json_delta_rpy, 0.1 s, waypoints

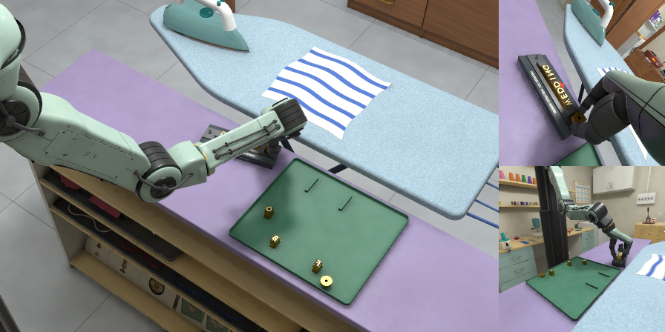R 683 159 54, 0 0 -100, 41 91 0, 9, tips 20 37 148, 21 75 150, 8 54 76, -13 51 67. Camera 43 -875 1408, 31 57 -76, 87 -49 -1

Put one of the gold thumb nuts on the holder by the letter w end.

{"arm": {"position": {"x": -1.2, "y": 0.2, "z": -1.3}, "rotation": {"roll": 0.0, "pitch": 0.0, "yaw": -14.8}, "grip": 0.00, "thumb": {"thumb_x": 1.5, "thumb_y": 17.7, "thumb_z": -5.7}, "index": {"index_x": 3.0, "index_y": -18.5, "index_z": -5.9}, "middle": {"middle_x": 0.0, "middle_y": -0.8, "middle_z": 0.5}, "ring": {"ring_x": 0.0, "ring_y": 0.0, "ring_z": -0.1}}}
